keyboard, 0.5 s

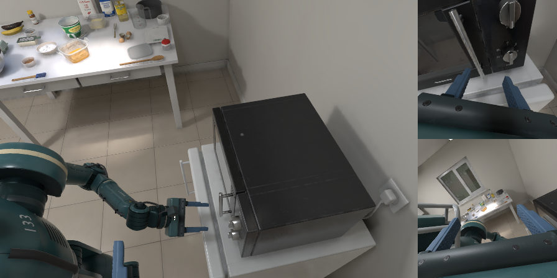R -168 280 64, -21 7 97, 94 29 18, 110. L -46 801 315, 88 44 16, -4 41 -91, 62. Camera 1780, -3 78 62, 100 4 0

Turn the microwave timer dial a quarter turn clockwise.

L> d35 f28 s48 i19 e3 l18
